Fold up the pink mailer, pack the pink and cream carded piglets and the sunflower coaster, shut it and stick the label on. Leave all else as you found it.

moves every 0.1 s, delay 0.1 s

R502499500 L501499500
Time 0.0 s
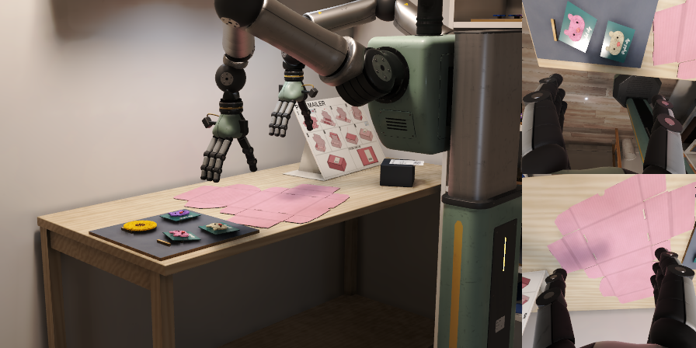C512 R528579802500600499430500428126t500425645i523574647m500574647r477574647e601486811 L484591700500600499570501572126t500576645i523426647m500426647r477426647e493488633

R502498500t500503500i500496500m500496500r500496500 L501497500t500496500i500504500m500504500r500504500
R501496500t500507500i500493500m500493500r500493500 L502495500t500493500i500508500m500508500r500508500
R501494500t500510500i500490500m500490500r500490500 L502494500t500490500i500510500m500510500r500510500
R502493500t500511500i500490500m500490500r500490500 L502493499t500489500i500510500m500510500r500510500
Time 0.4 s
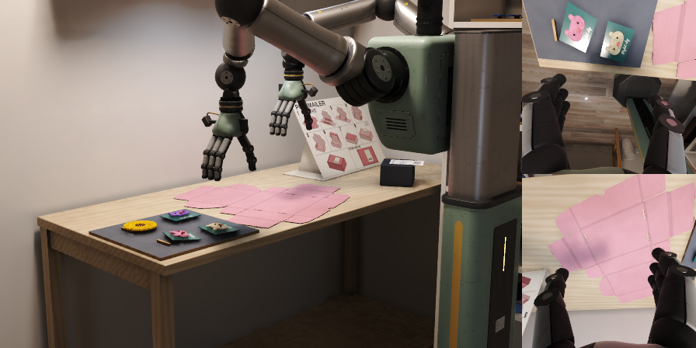C512 R528578802501600500430500428121t500429646i523568647m500568647r477568647e601486810 L484590700500600499570501572121t500571645i523432647m500432647r477432647e493488633

R502495499t500509499i500490499m500490499r500490499 Lt500491500i500510500m500510500r500510500
Rt500507499i500490499m500490499r500490499 L501497500t500492500i500511500m500511500r500511500
R501499500t500506500i500489500m500489500r500489500 Lt500494500i500511500m500511500r500511500
Rt500506500i500489500m500489500r500489500 Lt500494500i500511500m500511500r500511500
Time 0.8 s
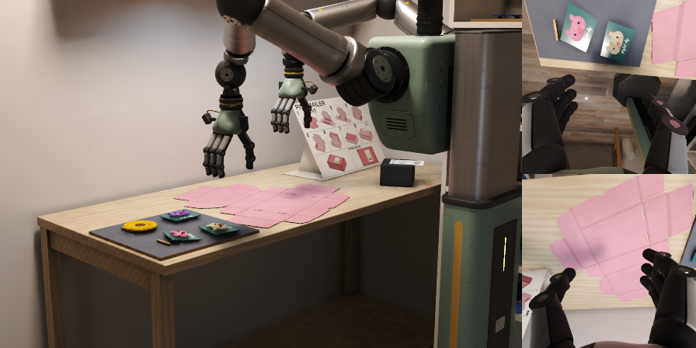C512 R528577802501600500430500428098t500440645i523555646m500555646r477555646e601485810 L484589700500600499570501572098t500560646i523445647m500445647r477445647e494487632

R502499500t500507500i500489500m500489500r500489500 Lt500493500i500511500m500511500r500511500
Rt500509500i500488500m500488500r500488500 Lt500492499i500511500m500511500r500511500
Rt500509500i500488500m500488500r500488500 Lt500491499i500511500m500511500r500511500
Rt500510500i500489500m500489500r500489500 L503498500t500491500i500505500m500505500r500505500
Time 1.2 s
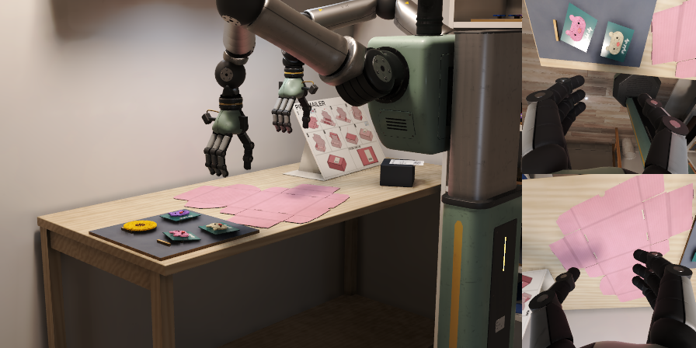C512 R528577802501600500430500428077t500447645i523542647m500542647r477542647e601485810 L484589700500600499570501572077t500553645i523458647m500458647r477458647e494487632

Rt500510500i500495500m500495500r500495500 L503498500t500490500i500505500m500505500r500505500
Rt500510500i500496500m500496500r500496500 Lt500490500
Rt500510500 Lt500499500i500501500m500501500r500501500
Rt500501500i500499500m500499500r500499500 Lt500492499i500506499m500506499r500506499
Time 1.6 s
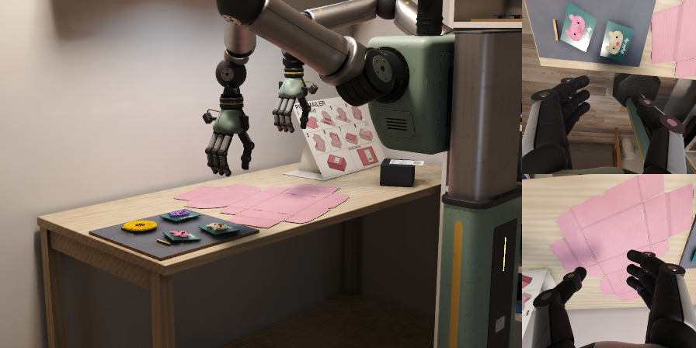C512 R528577802501600500430500428059t500457645i523534647m500534647r477534647e601485810 L485588700500600499570501572062t500543645i523463647m500463647r477463647e494487632

Rt500509498i500494499m500494499r500494499 Lt500499500i500501500m500501500r500501500
Rt500502499i500499500m500499500r500499500 Lt500495500 B497505496
Rt500505500 Li500498500m500498500r500498500 B491515487
Ri500503500m500503500r500503500 B483528475
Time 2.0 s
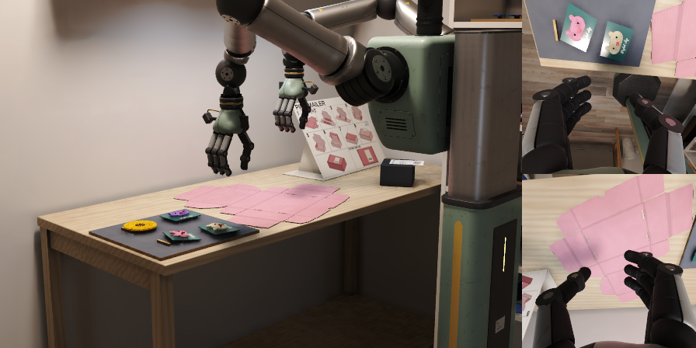C512 R529577802501600499430500429050t500463644i523531646m500531646r477531646e601485809 L485588700500600499570501571057t500540645i523465647m500465647r477465647e494487632

Ri500502500m500502500r500502500 B477539466
B472547461
B471550458
B473547461
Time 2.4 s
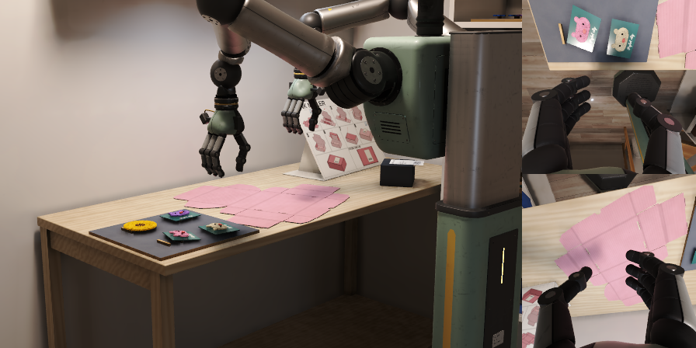C512 R535577790500600499423500437050t500465645i523533646m500533646r477533646e608485793 L481588694500600499577501563056t500538645i523464646m500464646r477464646e484487626

B477540466
B483528475
B491516485
hold
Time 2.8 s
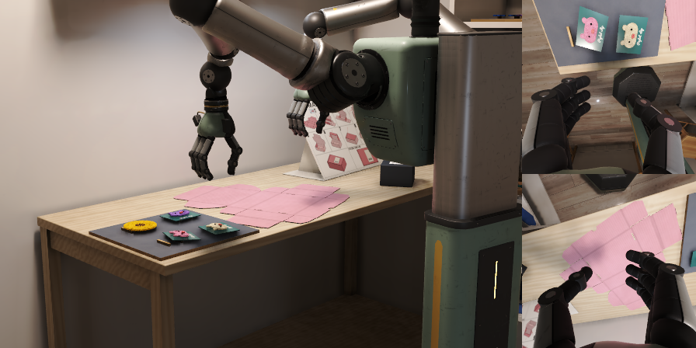C512 R539577779501600500417500444050t500465645i523533646m500533646r477533646e613485773 L476589688500600499583500556056t500538645i523464646m500464646r477464646e471487621

hold
hold
hold
hold
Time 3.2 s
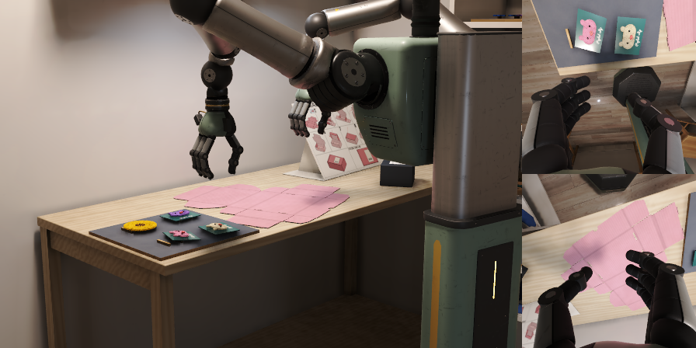C512 R540577781500600499417500444050t500465645i523533646m500533646r477533646e613485773 L476588690500600499583501556056t500538645i523464646m500464646r477464646e471487621

hold
hold
hold
hold
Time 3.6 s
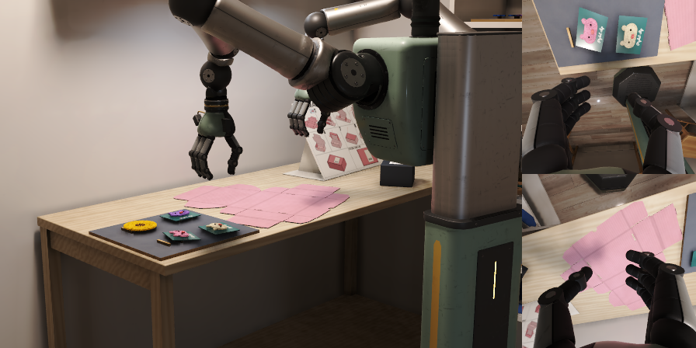C512 R539577780501600499417500444050t500465645i523533646m500533646r477533646e612485773 L476588689500600499583501556056t500538645i523464646m500464646r477464646e471487621

L501499499
L499499498501498500500
L498499498502495501500
L496499499502493501500e501499496
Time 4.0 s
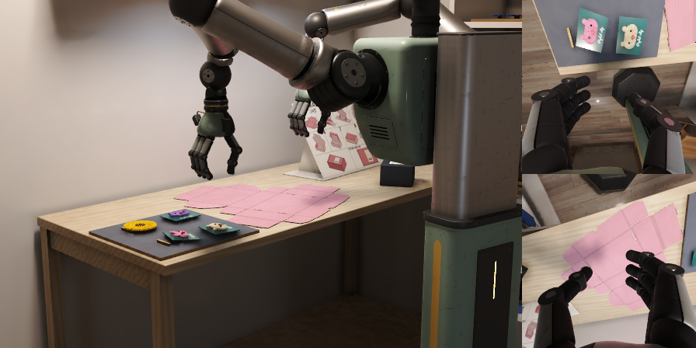C512 R539577780500600499417500444050t500465645i523533646m500533646r477533646e612485773 L475589689500600501581500559056t500538645i523464646m500464646r477464646e471488619

L494499499503491501500e503498494
L492499498504488501500e503500490
L492500497505486501500e502503487
L491500498506484501500e502504486
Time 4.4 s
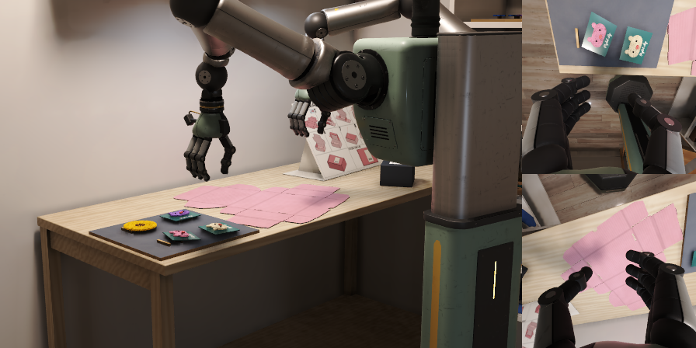C512 R540577780500600499417500444050t500465645i523533646m500533646r477533646e612485772 L472589688498600505572498570056t500538645i523464646m500464646r477464646e472488616

R501499499 L490501498507482501500e502506485
L489501498508480500500e503506483
L489501499509479499500e504506482
L490502499509477499500e503510482
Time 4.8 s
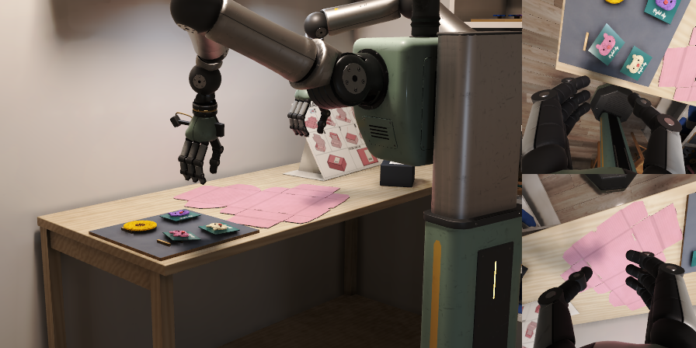C512 R539577780500600499417500444050t500465645i523533646m500533646r477533646e612485772 L467589688495599515550489586056t500538645i523464646m500464646r477464646e473491608

L490503500510476498500e502514481
L491504502511475496500e502516481
L492505504512474495500e502517483
L494506506512474494500
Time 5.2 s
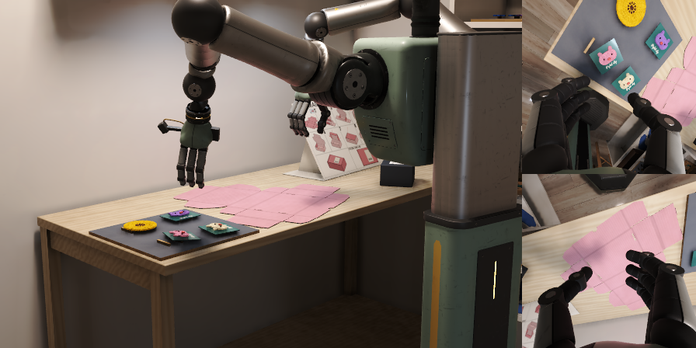C512 R539577780500600499417500444050t500465645i523533646m500533646r477533646e612485773 L462591689492596528515474595056t500538645i523464646m500464646r477464646e475496599

L496505508513473493500
L498506511514473492500e499525487
L500506513514474491500e498528488
L501506516514474489500e497528491
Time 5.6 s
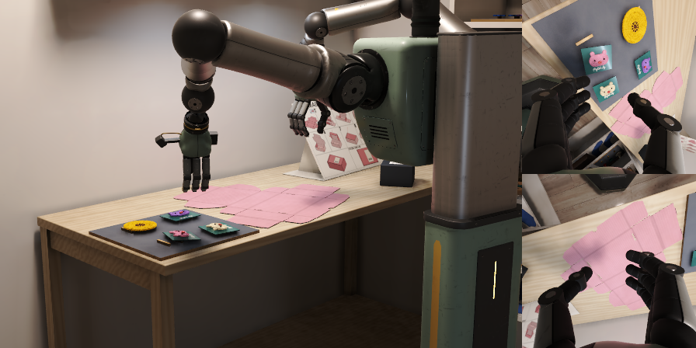C512 R539577780500600499417500444050t500465645i523533646m500533646r477533646e612485773 L460594693488590542473456586056t500538645i523464646m500464646r477464646e476504592

L503505518514474487500e496528496
L505504521514475487500e495527498
L508503523514477486500e495526499
L509502523514478485500e495524502
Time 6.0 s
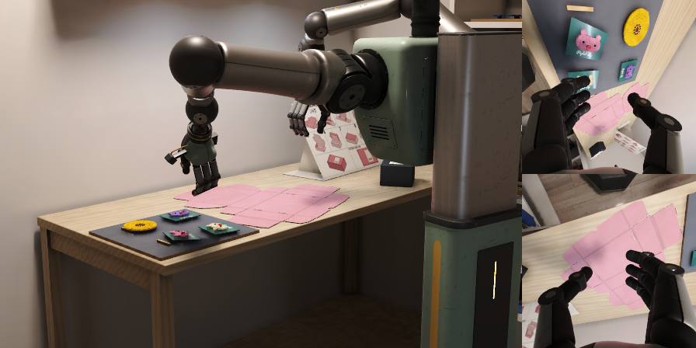C512 R539577780500600499417500444050t500465645i523533646m500533646r477533646e612485773 L461597702485582555436449558056t500538645i523464646m500464646r477464646e474516590

L510501525513478485500e493523506
L512500525513480485500e492520508
L513499526512481485500e492519511
L513497524511483485500e492516513
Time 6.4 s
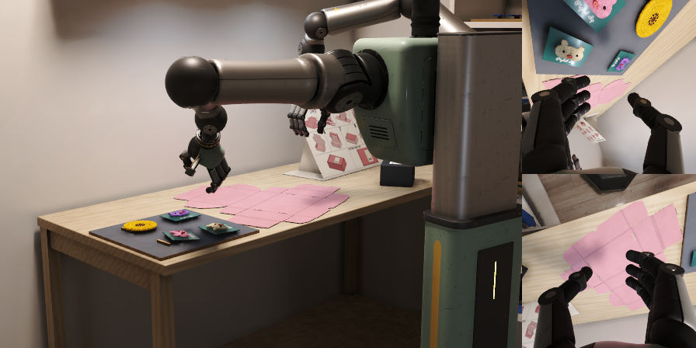C512 R539577780500600499417500444050t500465645i523533646m500533646r477533646e612485772 L465597715483572567410461519056t500538645i523464646m500464646r477464646e471527593

L513497523511484485500
L513496522510485486500
Re498501500 L513495521509486486500e492509516
L512495519508488487500e492505517
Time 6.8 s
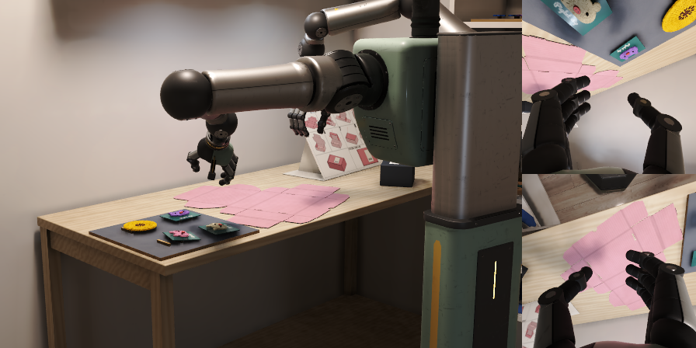C512 R539577780500600499417500444050t500465645i523533646m500533646r477533646e612485772 L470597724482567572403478496056t500538645i523464646m500464646r477464646e468532597

L512493520509487486500e492503518
L512495518508487487500e492503518
L511495514507490489500e494501514
L509495511506492491500e495499512
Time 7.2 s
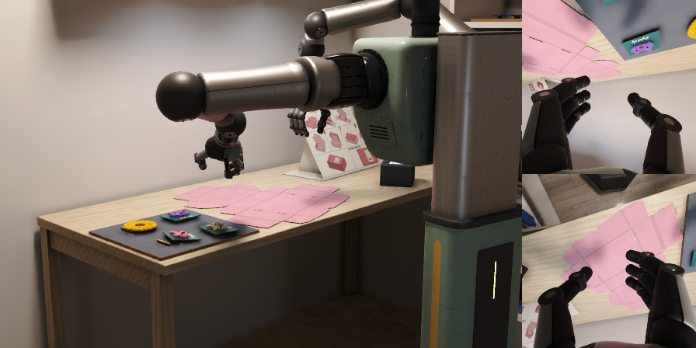C512 R539577780500600499417500444050t500465645i523533646m500533646r477533646e612485773 L474594732480561577403499476056t500538645i523464646m500464646r477464646e465533605

L507495510505492492500
L506496508504493493500
L506496506503495494500
L505496505503496495500e497498507
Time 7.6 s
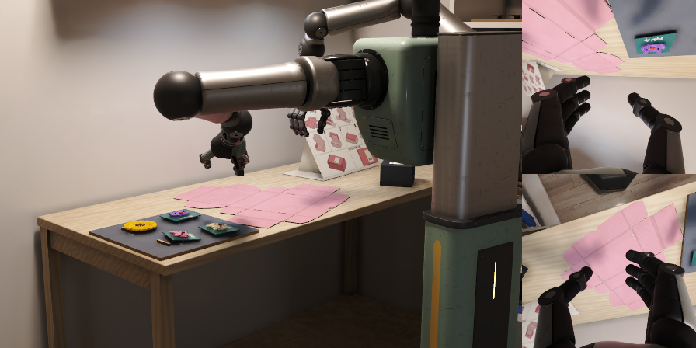C512 R539577780501600499417500444050t500465645i523533646m500533646r477533646e612485773 L476593736478558578406511466056t500538645i523464646m500464646r477464646e464533608

L503497504502496497500e496496508
L502498502502497498500e498497505
L502498501
hold
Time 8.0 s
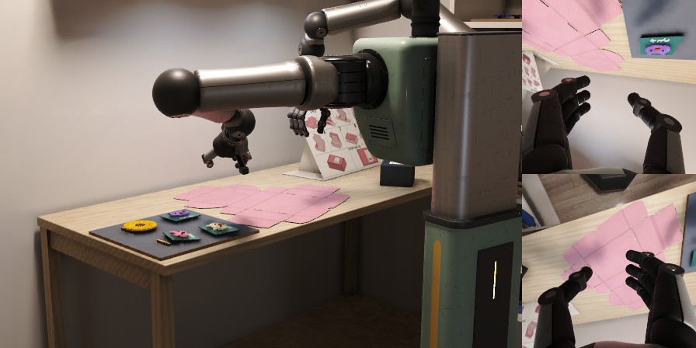C512 R539577780500600499417500444050t500465645i523533646m500533646r477533646e612485773 L477592737477557579409516462056t500538645i523464646m500464646r477464646e463532610

L502499500500500500500
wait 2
R497508519502500504500 L508507517493494494500
R493516538504500507500 L514515535486488488500
R491522551504501509500 L517517548483485485500e490492606
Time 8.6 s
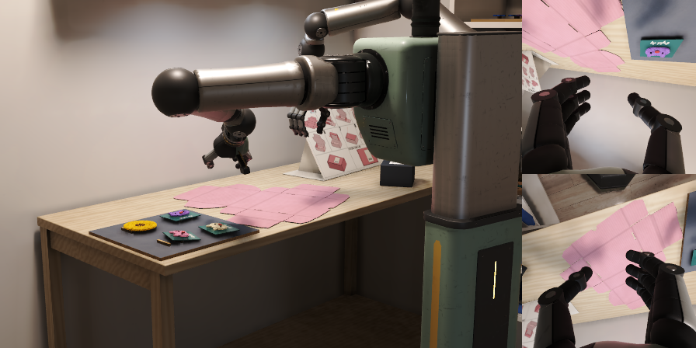C512 R538578782498600501417499444050t500465645i523533646m500533646r477533646e613486774 L478594739477560577411518459056t500538645i523464646m500464646r477464646e461532617

R490522553505501510500 L517518548482484484500
R490520550506500510500e502519510 L517522544483484485500
R490519548506500510500e500521510 L515526540484485486500
R490519548506501510500e499524510 L508538529488490490500
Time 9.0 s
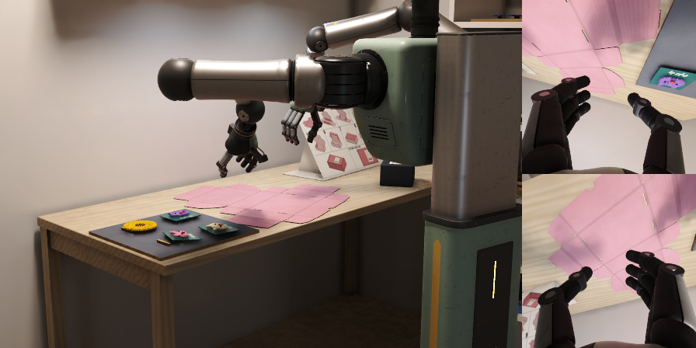C512 R533588805485599507417491444050t500465645i523533646m500533646r477533646e614495778 L484603760479581554428524435056t500538645i523464646m500464646r477464646e460529659

R490520549505501510500e497527509 L500546517495495495500
R488521550506500510500e494530508 L497536506498498499500
R487522549506500510500e493537508 L498514501
R489525545505501510500e489541506
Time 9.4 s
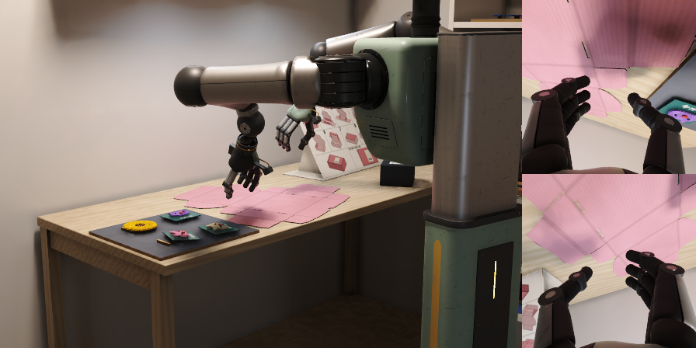C512 R526598829470594515419483444050t500465645i523533646m500533646r477533646e612509783 L486620768482589542437522425056t500538645i523464646m500464646r477464646e466535674

R490531543505501509500 L501499498501500500500
R490540531504500506500
R491547517503500503500
R493534505
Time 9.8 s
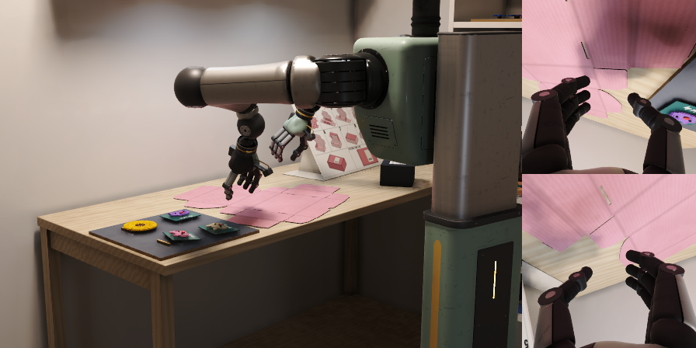C512 R522611845461590519420478444050t500465645i523533646m500533646r477533646e607523783 L486620768482589543437523426056t500538645i523464646m500464646r477464646e466535674

R497513500
hold
R502499498500500501500
hold
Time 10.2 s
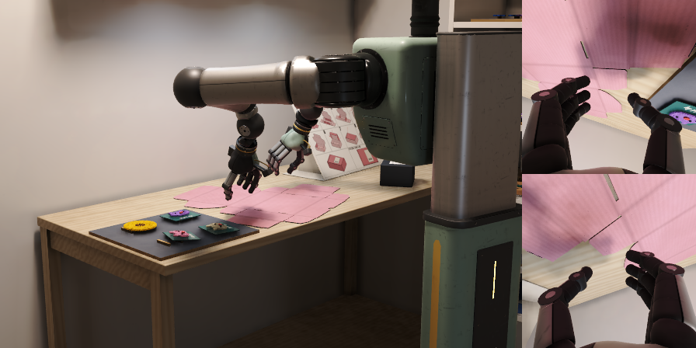C512 R520620847460589520421478444050t500465645i523533646m500533646r477533646e603531781 L486620768482589543437523426056t500538645i523464646m500464646r477464646e465535674

hold
R501499498
hold
R501502498 L502502499
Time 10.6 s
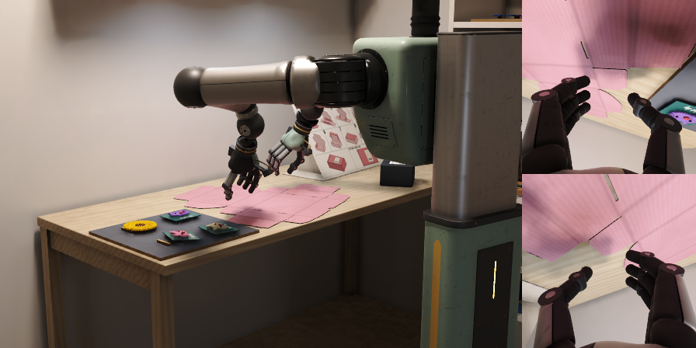C512 R520620847460589520421477444050t500465645i523533646m500533646r477533646e603531782 L486621768482589543437523426056t500538645i523464646m500464646r477464646e465535674

R501511499 L502511499
R501519499 L501519499
R501521499 L501521500
R502519499 L501519499
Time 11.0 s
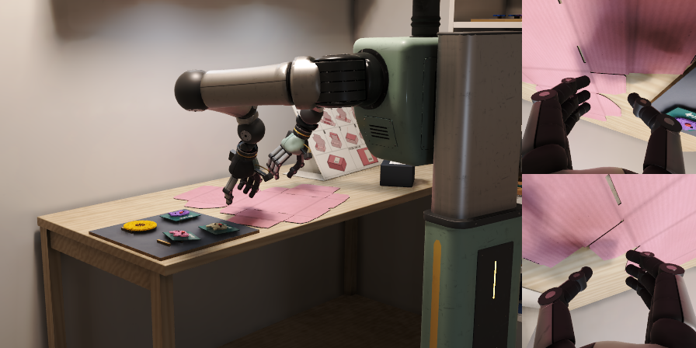C512 R520625847460589520421477444050t500465645i523533646m500533646r477533646e602534780 L486625768482589543437523426056t500538645i523464646m500464646r477464646e466538674

R502513498 L501513499
R502509498 L501509499
R502507499 L501507499
R502506498 L501506499
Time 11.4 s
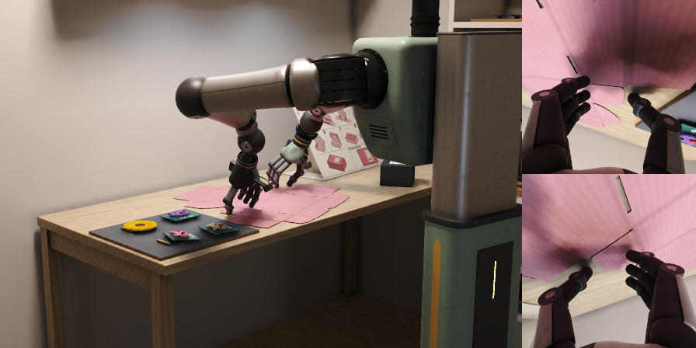C512 R520631847460589520421477444050t500465645i523533646m500533646r477533646e599540779 L486632768482589543437523426056t500538645i523464646m500464646r477464646e466542674

Rt500499500 L501505500
Rt500498500 L501505500
Lt500501500
R501505497
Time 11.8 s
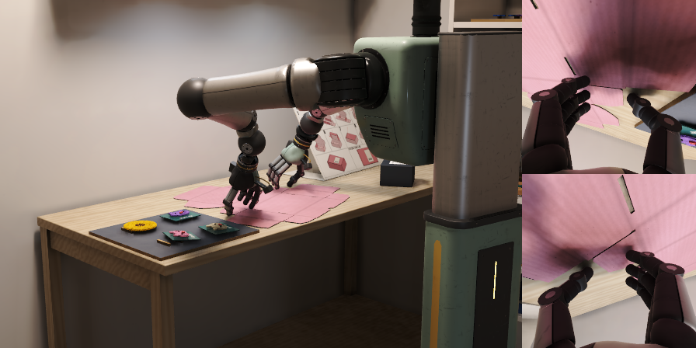C512 R520632847460589521421478443049t500467644i523533646m500533646r477533646e598541778 L486632768481588543437522426055t500537645i523464646m500464646r477464646e467542675

R501504496t500497501 L502503500t500502500
R502502494 L504501500
R503500491 L507499500t500502501
R504500489 L510499500
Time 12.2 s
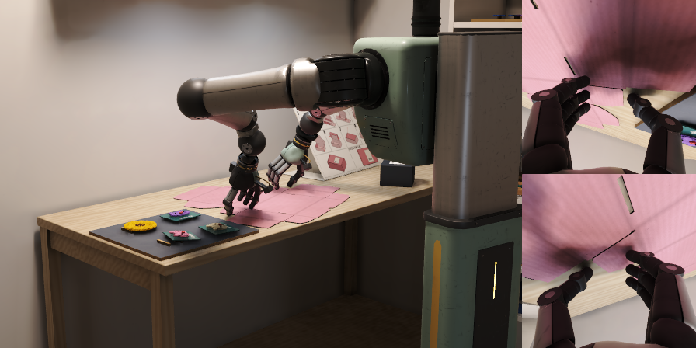C512 R520632846460589521421478443050t500466645i523533646m500533646r477533646e601539779 L486632768481589542437522425056t500538644i523464646m500464646r477464646e467542675

R509501488500501501500t500498501 L511499499501501499500
R517501487500503500500 L511499496500503500500
R525501485499506500500 L511500494500506500500
R533502481499508500500 L513500493500508500500t500499500
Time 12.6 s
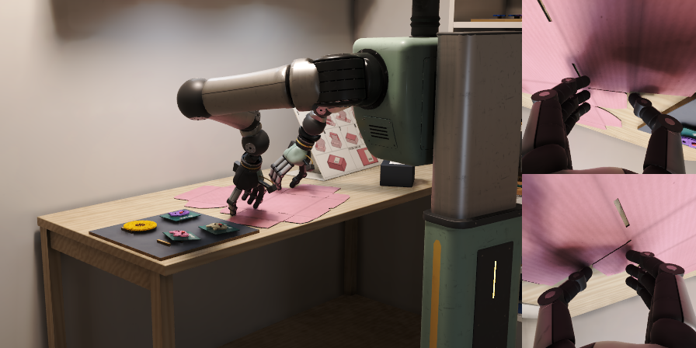C512 R523631843460589523420478445050t500465645i523533646m500533646r477533646e608536783 L490632768482589543436522427057t500539645i523464646m500464646r477464646e467542675

R540502476499509501500 L515500491500509499500e497499494
R545502473499510501500 L518500490500510499500e497499494
R547502471498511500500 L519500490500511500500t500499500e497498495
R547502470498512500500 L520500491500512500500
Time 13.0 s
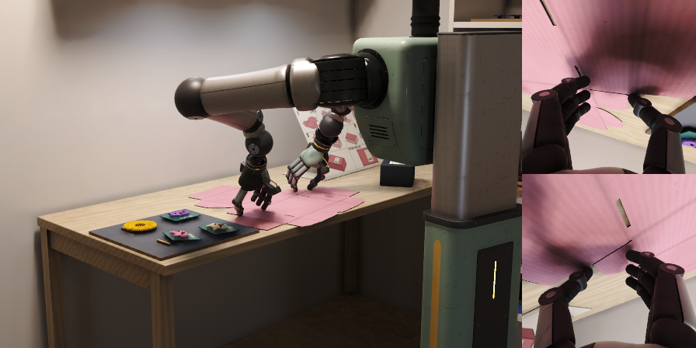C512 R538631834463589528413477455049t500466645i523533646m500533646r477533646e628531790 L496632764488589545426523436057t500538645i523464646m500464646r477464646e466542673

R546502470499511500500e539495503 L519500492500511499500t500499500
R543502472499510500500e534496501 L518500492500510499500
R538502475499510500500t500496500e529499499 L517500493501509500500t500499500
R531502479499508499500e521501499 L514500494500507500500
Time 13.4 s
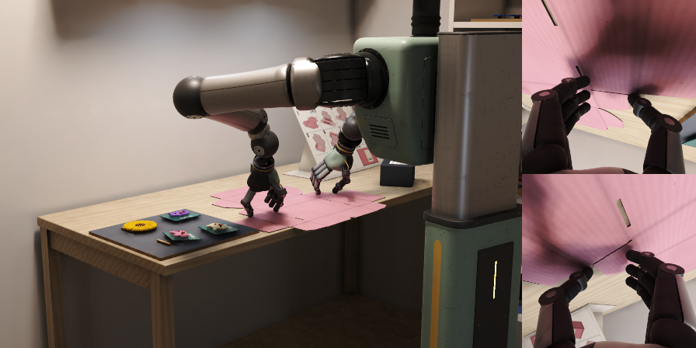C512 R557631823467589533407477470049t500466645i523533646m500533646r477533646e645528791 L504632761496589546417523449056t500538645i523464646m500464646r477464646e465541671

R522502484499506499500e513501499 L510500496500505499500
R512502491e505501500 L506500498
Rt500496500
L500500499500500500500
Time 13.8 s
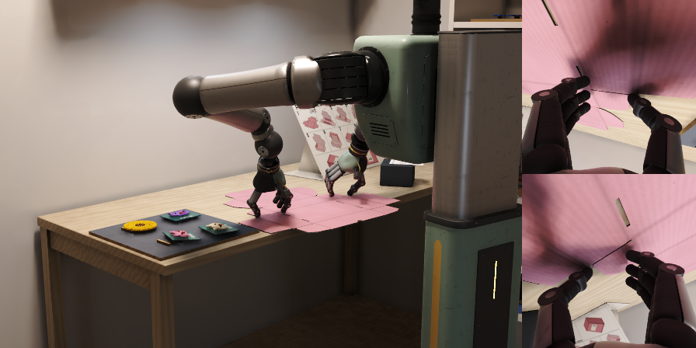C512 R566631817471589535405477478049t500466645i523533646m500533646r477533646e652527791 L509632760500588547413523456056t500538645i523464646m500464646r477464646e465541670

Rt500495501
R503495496500498500500 L498493501501500497500
R503478490500492498500 L490476504502501491500
R502468482501484496500 L483465508504501485500
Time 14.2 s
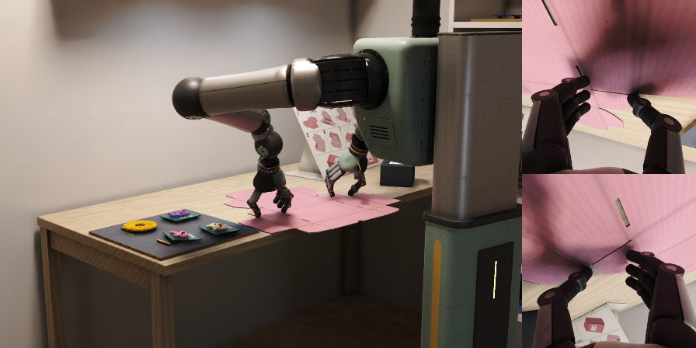C512 R567630816471589534406478476052t500463645i523533646m500533646r477533646e654525790 L508630760503588547414526457055t500537645i523464646m500464646r477464646e463540667

R501477470502477493500t500501500 L478472509506502478500
R502493462503472491500t500503499e499488499 L476483511507503473500
R502500460503470491500e494491500 L474488513508503472500
R502501461502471491500e495491500 L475489513508503472500
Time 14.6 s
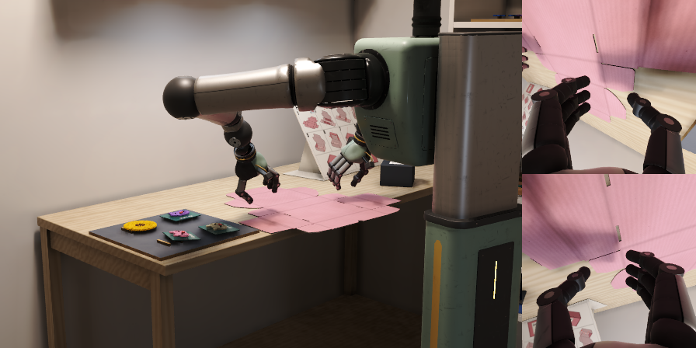C512 R568622805469591528416487447052t500463645i523533646m500533646r477533646e656520790 L500620764528580553424552461055t500537645i523464646m500464646r477464646e460540656

R503501461502471491500t500501500e491494501 L476490512508503472500
R503501460502470491500e488494501 L477491513508503471500
R503501459503470491500e485492501 L477493516508503472500
R503501461503472492500e481491500 L478501518507502475500
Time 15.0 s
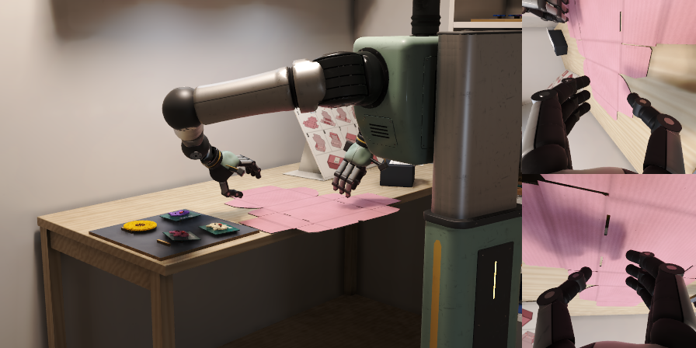C512 R569623788471594518446499416051t500465645i523533646m500533646r477533646e653517790 L490616770559555559452583471055t500537645i523464646m500464646r477464646e461547655

R502500467502476493500 L483515520504501484500
R502500470501478493500 L487526522502501491500
R502500469501477493500 L492521519502501496500
R503501465502474492500
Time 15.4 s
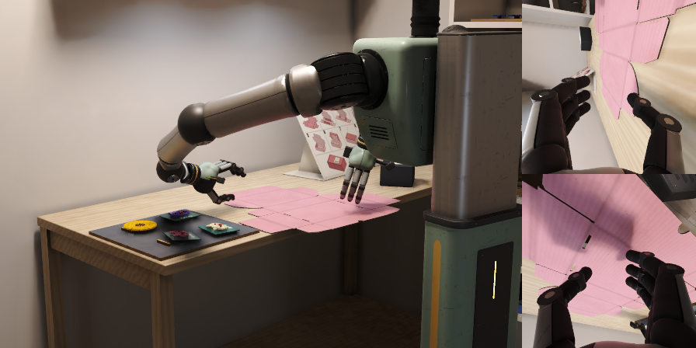C512 R570623772476596511482507402050t500465645i523533646m500533646r477533646e645514790 L482621779573533560475594479055t500537645i523464646m500464646r477464646e469557672

R503500459503471491500 L501501501500499500500
R502500458503470491500e460492495
R502501459503471491500e458492493
R502502461502471491500e456495490
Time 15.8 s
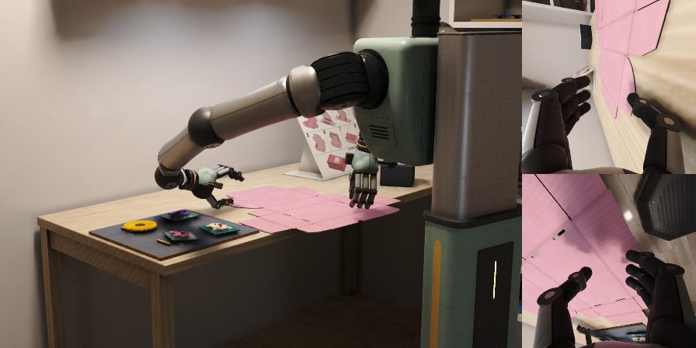C512 R572624756485599507525511404050t500465645i523533646m500533646r477533646e631511788 L481624781573531561477595479055t500537645i523464646m500464646r477464646e473559677

R502512465502474492500
R502529471502479494500
R502535482501487496500 L501499499
R501525493
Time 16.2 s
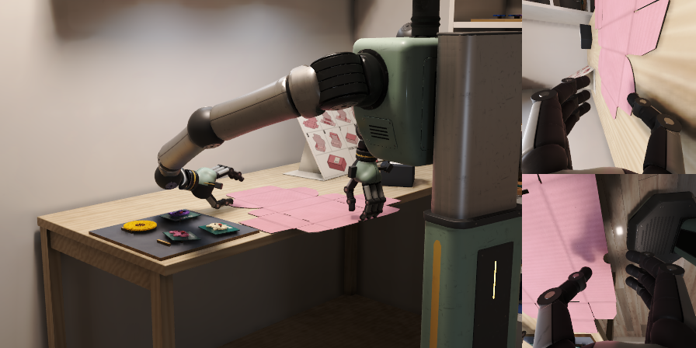C512 R573631741494600506560509421050t500465645i523533646m500533646r477533646e612514784 L481624781573531561477595479055t500537645i523464646m500464646r477464646e472559677

R501517499500499500500
R501514500
R500514501t500501500 L508499503502500501500
R499514503 L518500511505500502500
